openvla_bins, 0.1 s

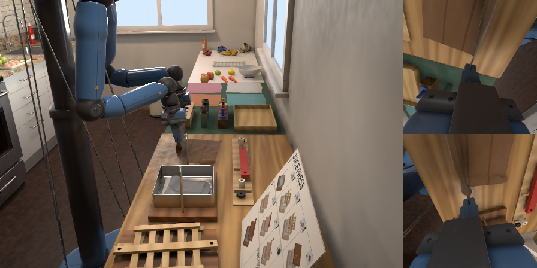R -95 20 1465, 16 91 39, 99 -14 -9, 3. L -82 -69 1698, 16 91 39, -99 13 10, 2. Base. Camera 709, -3 -92 -40

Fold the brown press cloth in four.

123 133 130 128 127 130 14 123 133 131 128 127 130 0 128 128 128
